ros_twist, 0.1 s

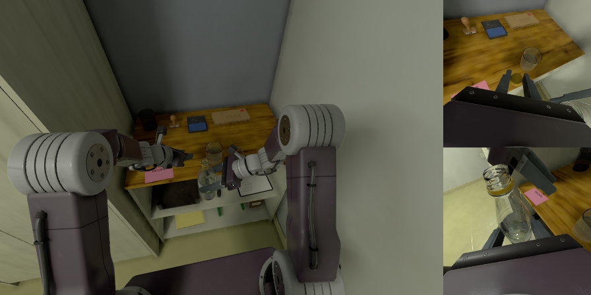R 425 -29 915, 22 78 -58, 96 -27 0, 60. L 550 27 937, 57 -43 -70, -60 -80 0, 31. Camera 21 -16 1517, 68 -13 -73, -19 -98 0

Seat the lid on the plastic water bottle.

right_twist: {linear: {x: 0.000, y: 0.000, z: 0.000}, angular: {x: 0.00, y: 0.00, z: 0.00}}
right_gripper: {position: 0.051}
left_twist: {linear: {x: -0.088, y: -0.044, z: 0.194}, angular: {x: 0.00, y: -0.02, z: -0.17}}
left_gripper: {position: 0.021}
